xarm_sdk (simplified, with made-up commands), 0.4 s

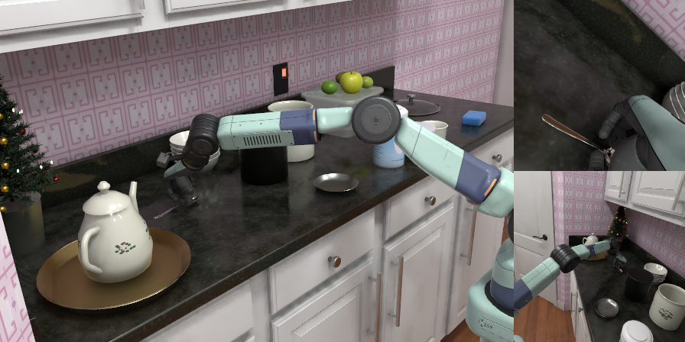R 397 -721 9, 0 0 -100, 0 -100 0, 7, tips 17 31 106, 18 63 108, 6 43 75, -10 40 66, -21 39 60. Camera 1059 313 583, -62 -69 -38, -73 68 -5
arm.set_servo_cartesian([397.1, -720.7, 8.8, -179.9, 0.1, -0.2])
arm.set_gripper_position(66)
arm.move_thumb(17.2, 30.9, 106.3)
arm.move_index(17.8, 63.4, 107.8)
arm.move_middle(6.2, 43.3, 74.5)
arm.move_ring(-9.8, 40.1, 66.4)
arm.move_little(-21.2, 39.2, 60.0)

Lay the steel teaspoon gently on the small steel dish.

arm.set_servo_cartesian([397.3, -720.9, 2.2, -179.9, 0.0, -0.2])
arm.set_gripper_position(25)
arm.move_thumb(17.2, 35.9, 106.3)
arm.move_index(17.8, 58.4, 107.8)
arm.move_middle(6.4, 43.4, 74.9)
arm.move_ring(-9.8, 40.0, 66.8)
arm.move_little(-20.9, 39.2, 60.0)
